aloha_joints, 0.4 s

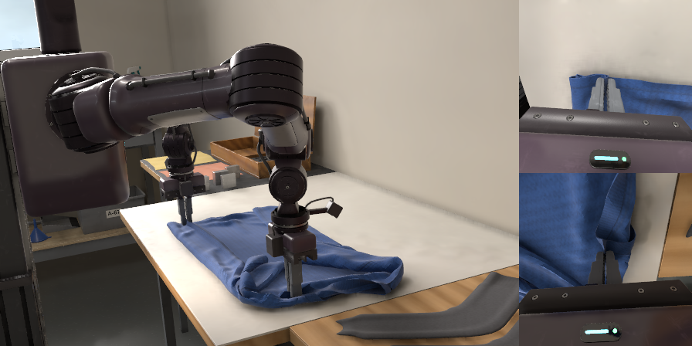R joints 102 49 -122 117 -65 -3 -27, 397 -202 840, 0 1 -100, 4 -100 -1, 3. L joints 109 87 -129 125 -73 -11 38, 323 357 838, 0 0 -100, 100 4 0, 5. Torso joints 709. Base. Camera 11 -1168 1307, 32 92 -22, 94 -34 -8
[1.896, 1.514, -2.246, 2.178, -1.269, -0.187, 0.667, 0.04, 1.777, 0.850, -2.132, 2.045, -1.138, -0.053, -0.471, 0.02, 0.709, 0.000, 0.000, 0.000]

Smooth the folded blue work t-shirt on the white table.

[1.920, 1.535, -2.215, 2.170, -1.318, -0.160, 0.647, 0.06, 1.812, 0.957, -2.101, 2.079, -1.117, 0.019, -0.531, 0.00, 0.709, 0.000, 0.000, 0.000]
